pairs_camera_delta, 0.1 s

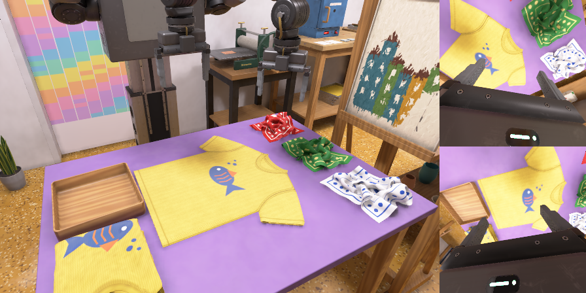R -93 -181 736, 0 85 52, 89 -24 39, 110. L 175 -151 791, 0 85 52, 92 20 -33, 110. Base. Camera 1335, 0 -85 -52

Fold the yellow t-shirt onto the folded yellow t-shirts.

R: position x=+0 y=+7 z=-2 rotation rx=+0.0 ry=+1.5 rz=+0.9 | L: position x=+1 y=+5 z=+0 rotation rx=+0.0 ry=+0.6 rz=+0.4 | base forward=+0 left=+0 turn_left=+0.0
